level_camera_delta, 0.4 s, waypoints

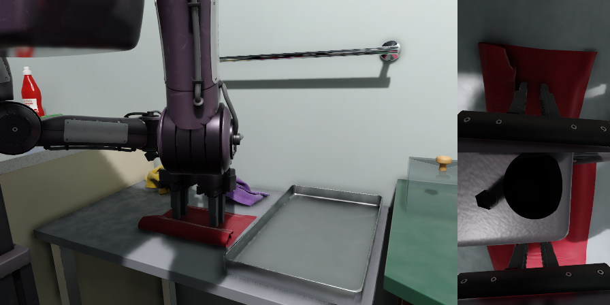R -44 363 768, -5 99 -10, 47 11 88, 20. L -143 363 820, -5 99 -9, 47 10 88, 20. Base. Camera 1104, -1 25 97, 100 4 0

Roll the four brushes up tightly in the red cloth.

R501507501500500500500 L499507500500500500500 B500500500
